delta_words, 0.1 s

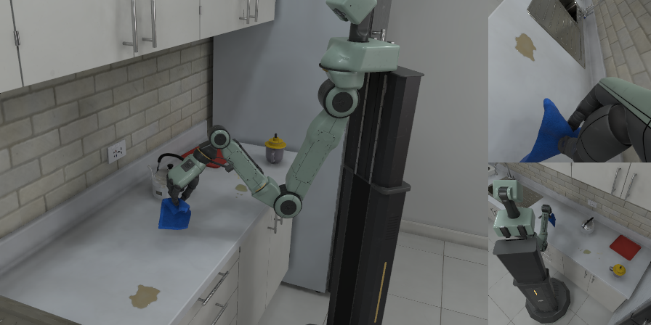R -196 763 1471, -23 94 26, -73 1 -68, 0, tips 21 46 147, 22 67 149, 8 54 76, -13 52 68. Base. Camera 1832, 1 39 92, 100 -4 0

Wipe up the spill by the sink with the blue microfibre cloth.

R left 10 near 50 ccw 3t504535483i506466482m500500501r500500500 B500500500
